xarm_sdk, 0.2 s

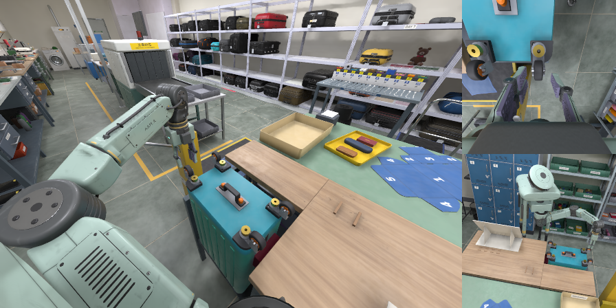R 587 405 110, 0 0 -100, -93 38 0, 45. Base. Head 26 37. Camera 234 38 502, 72 35 -60, 44 -90 0
arm.set_servo_cartesian([587.1, 405.1, 110.4, 179.9, 0.0, -112.0])
arm.set_gripper_position(321)
base.move(0.0, 0.0, 0.0)
head.move(25.9, 37.1)

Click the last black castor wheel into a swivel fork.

arm.set_servo_cartesian([574.0, 390.9, 152.4, 179.9, 0.0, -112.0])
arm.set_gripper_position(568)
base.move(-0.1, -0.1, 0.0)
head.move(25.7, 37.1)
